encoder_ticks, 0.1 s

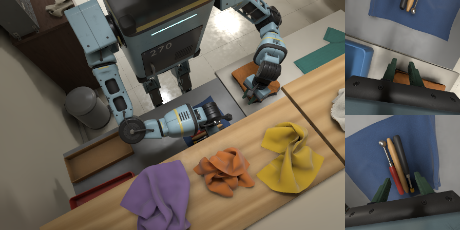R joints 70 11 -89 90 57 -85 -4, 388 10 58, 3 0 -100, 99 -11 3, 60. L joints 29 48 -33 119 57 -92 -40, 356 255 98, 3 -19 -98, -100 -10 -1, 30. Torso joints 499. Base. Camera 610 -234 1045, -35 13 -93, 47 88 -6
2849,2176,1038,3076,2697,1083,2008,60,2376,2591,1677,3402,2694,1001,1589,30,499,0,0,2048

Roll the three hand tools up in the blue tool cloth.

2838,2203,1056,3103,2673,1077,2096,57,2368,2564,1674,3411,2639,996,1693,30,499,0,0,2048
